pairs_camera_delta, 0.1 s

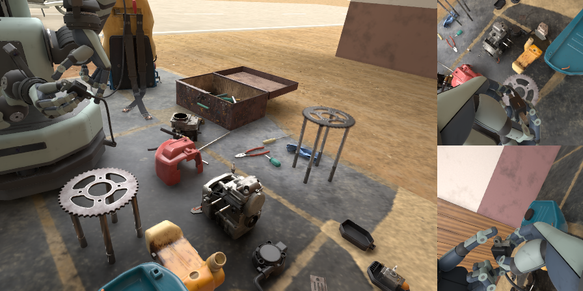R -292 -108 549, 97 -20 -11, 9 79 -61, 17, tips 13 26 104, 19 55 105, 5 55 105, -9 36 47. L -284 -117 548, -46 88 -12, -61 -42 -67, 51, tips 13 4 104, 13 -82 106, 5 -36 62, -8 -34 56. Camera 646, 6 -86 -51

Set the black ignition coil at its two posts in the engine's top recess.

R: position x=+0 y=+0 z=+0 grip=-15 thumb thumb_x=+3 thumb_y=+21 thumb_z=-8 index index_x=-1 index_y=-11 index_z=-3 middle middle_x=-1 middle_y=-10 middle_z=-4 ring ring_x=+0 ring_y=+0 ring_z=+0 | L: position x=+0 y=-1 z=+0 grip=-6 thumb thumb_x=+0 thumb_y=-6 thumb_z=+0 index index_x=+0 index_y=+3 index_z=-1 middle middle_x=+0 middle_y=+0 middle_z=+0 ring ring_x=+0 ring_y=+0 ring_z=+0
